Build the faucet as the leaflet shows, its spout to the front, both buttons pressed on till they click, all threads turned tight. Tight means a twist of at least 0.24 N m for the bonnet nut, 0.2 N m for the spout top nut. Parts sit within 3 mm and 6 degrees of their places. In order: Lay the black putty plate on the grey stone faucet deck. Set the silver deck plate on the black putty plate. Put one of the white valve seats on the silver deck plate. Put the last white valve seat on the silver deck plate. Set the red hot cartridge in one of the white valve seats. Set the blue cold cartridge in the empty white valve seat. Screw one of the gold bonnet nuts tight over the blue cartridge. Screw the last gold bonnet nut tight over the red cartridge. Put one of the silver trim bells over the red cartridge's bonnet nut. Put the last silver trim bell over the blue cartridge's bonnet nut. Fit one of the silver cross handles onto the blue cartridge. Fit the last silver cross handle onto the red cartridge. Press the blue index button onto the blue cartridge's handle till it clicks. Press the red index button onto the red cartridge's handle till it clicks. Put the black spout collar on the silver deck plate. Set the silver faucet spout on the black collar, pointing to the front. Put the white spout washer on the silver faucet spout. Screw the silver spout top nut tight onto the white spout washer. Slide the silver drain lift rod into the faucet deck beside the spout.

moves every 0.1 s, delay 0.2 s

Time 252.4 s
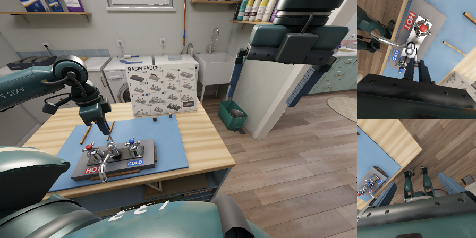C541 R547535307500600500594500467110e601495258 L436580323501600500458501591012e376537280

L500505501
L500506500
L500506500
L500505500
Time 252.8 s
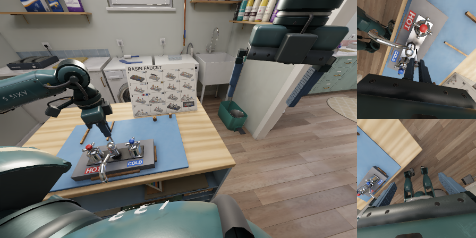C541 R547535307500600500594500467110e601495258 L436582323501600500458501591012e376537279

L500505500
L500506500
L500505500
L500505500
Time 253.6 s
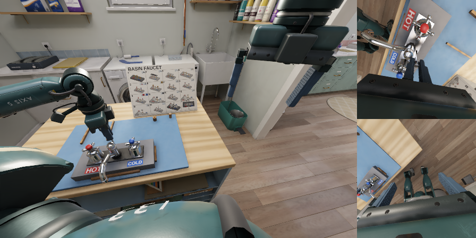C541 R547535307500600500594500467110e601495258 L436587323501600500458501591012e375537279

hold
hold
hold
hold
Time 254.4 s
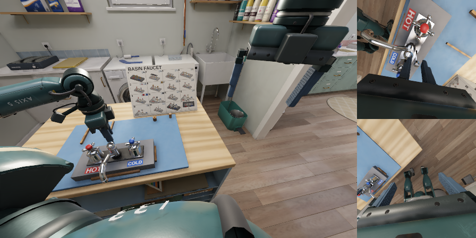C541 R547535307500600500594500467110e601495258 L436587323501600500458501591025e375537279

L500461495500500500540
L500457489500500500540
L500461483499500500540
L500472484499500500532
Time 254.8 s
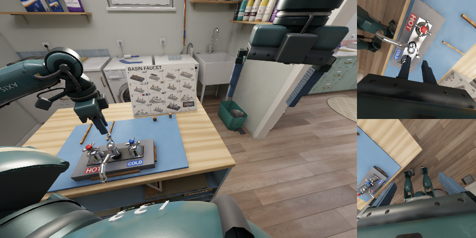C541 R547535307500600500594500467110e601495258 L436573321501600500458500591033e376537280

L500485489
L500493495
hold
hold
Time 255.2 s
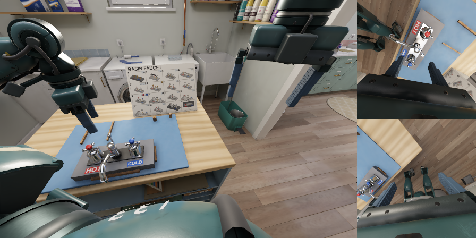C541 R547535307500600500594500467110e601495258 L436562315501600500458501591069e376537280

hold
hold
hold
hold
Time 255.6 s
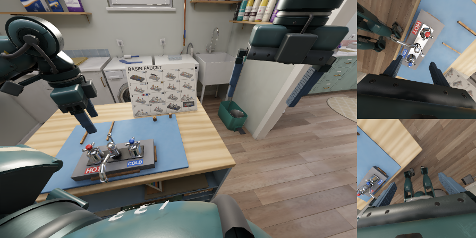C541 R547535307500600500594500467110e601495258 L436562315501600499458501591070e376537281

hold
hold
hold
hold
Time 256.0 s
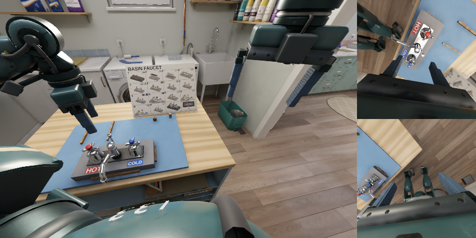C541 R547535307500600500594500467110e601495258 L436562315501600499458501591070e376537281

hold
hold
hold
hold
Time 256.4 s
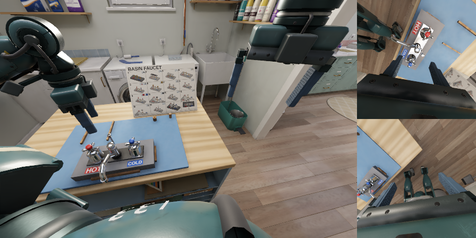C541 R547535307500600500594500467110e601495258 L436562315501600499458501591070e376537281

done
